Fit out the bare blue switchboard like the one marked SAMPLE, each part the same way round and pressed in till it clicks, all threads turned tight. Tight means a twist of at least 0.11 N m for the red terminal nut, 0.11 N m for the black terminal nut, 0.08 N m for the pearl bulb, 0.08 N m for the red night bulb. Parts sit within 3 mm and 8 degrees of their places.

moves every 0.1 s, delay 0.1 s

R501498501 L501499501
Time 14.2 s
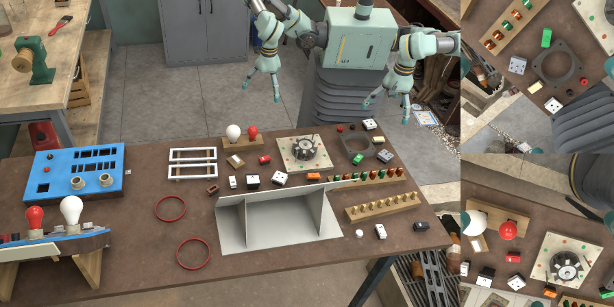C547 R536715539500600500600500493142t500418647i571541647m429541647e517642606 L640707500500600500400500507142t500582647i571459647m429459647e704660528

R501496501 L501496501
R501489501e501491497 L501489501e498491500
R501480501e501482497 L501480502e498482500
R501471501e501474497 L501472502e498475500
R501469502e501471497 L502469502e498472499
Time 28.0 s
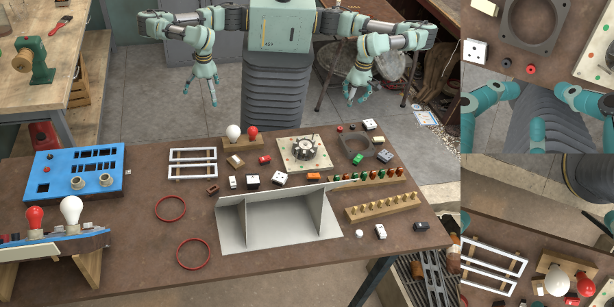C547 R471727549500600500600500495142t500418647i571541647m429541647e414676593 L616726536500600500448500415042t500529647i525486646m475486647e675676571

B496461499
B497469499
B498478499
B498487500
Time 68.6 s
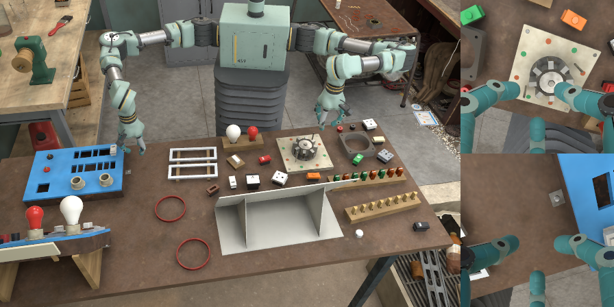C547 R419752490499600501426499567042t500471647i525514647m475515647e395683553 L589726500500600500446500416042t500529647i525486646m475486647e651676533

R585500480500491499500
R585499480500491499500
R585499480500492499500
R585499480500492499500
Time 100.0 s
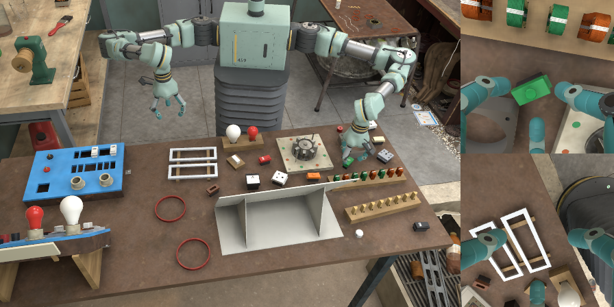C547 R444726516502600501574498567072t500456647i538522646m462522647e391682560 L617761490500600500434500425047t500529647i531482647m475485646e660691545

L500501500500503500500t500499500i498501500m500500501
L501505499500506500500t500501500i498501500m499500500
L500510499500507500500i498501501
L500514500
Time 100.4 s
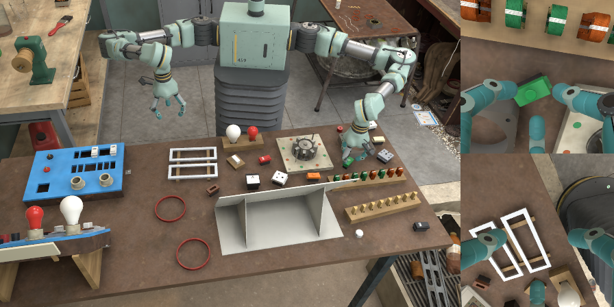C547 R444725516502600501574498567072t500456647i538522646m462522647e391682560 L618762490500600500431500427042t500528646i527484646m476486646e660691545

L500515501
L500513501
hold
hold
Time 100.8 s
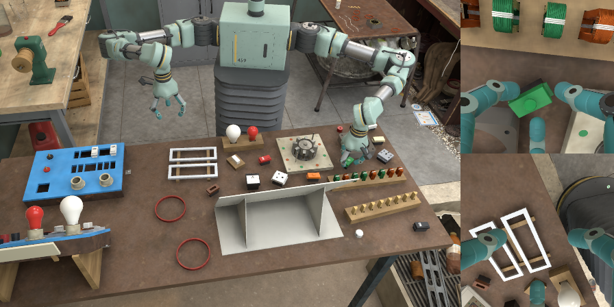C547 R444725516502600501574498567072t500456647i538522646m462522647e391682560 L618767490500600500429500429042t500529646i525485646m475486646e660693544

hold
hold
L500499501t500496500i497502500m503501500
Lt500495500i496502500m504502500
Li496502500
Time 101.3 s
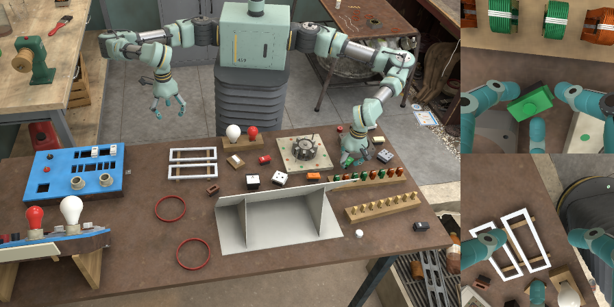C547 R444725516502600501574498567072t500456647i538522646m462522647e391682560 L618768490500600500429500429039t500527646i524486647m476486646e660693544

Lt500495500i496502500m503502500
Lt500495500i496503500m503502500
Li496503500m503502500
Lt500495500i496503500m504502500
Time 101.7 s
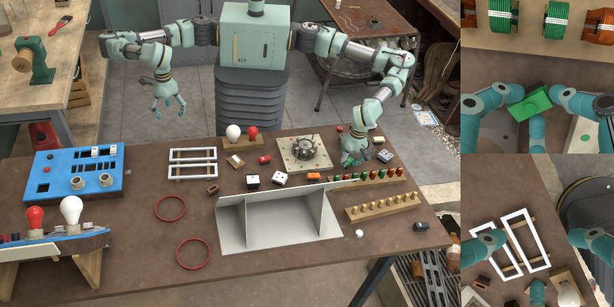C547 R444725516502600501574498567072t500456647i538522646m462522647e391682560 L618768490500600500429500429028t500521646i519489647m480488646e660693544

Lt500495500i496502500
Lt500499500i498501500m501500500
Lt500496498i493504497m506503497
Lt500493496i488507493m511507494
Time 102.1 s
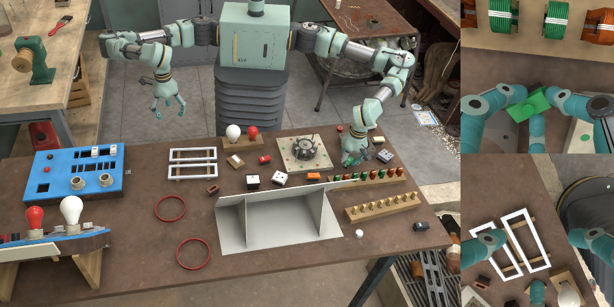C547 R444725516502600501574498567072t500456647i538522646m462522647e391682560 L618768490500600500429500429024t500519647i518490647m481489647e660693544

Lt500490495i485508492m514508493
R502500500 L500497501500501500500i486507493
R513503493 L500491501500510500500t500492496m513506494
R528508483 L500481501500521500500
